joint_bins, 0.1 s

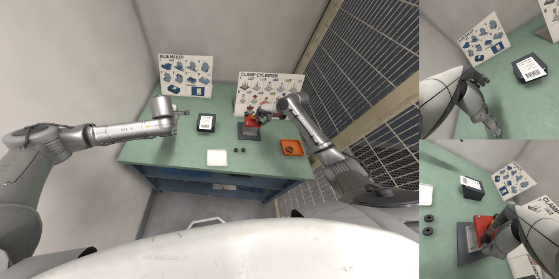R joints 19 43 -11 95 60 -70 -21, 639 -397 141, -1 0 -100, 79 61 -1, 10, tips 15 31 134, 17 69 135, 7 47 79, -10 43 70. L joints 59 42 -77 112 28 -79 88, 644 81 208, 0 0 -100, -100 0 0, 104, tips 9 10 133, 25 -112 135, 6 -113 135, -11 -113 131. Torso joints 868. Base. Camera 130 -13 756, 57 -9 -82, -16 -99 0

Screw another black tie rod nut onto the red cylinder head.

123 116 129 135 88 124 172 0 128 128 128 128 128 128 128 128 128 128 128 127 128 128 128 128 128 128 128 255 128 128 128 128 128 128 128 128 128 128 128 128 128 128 128 128
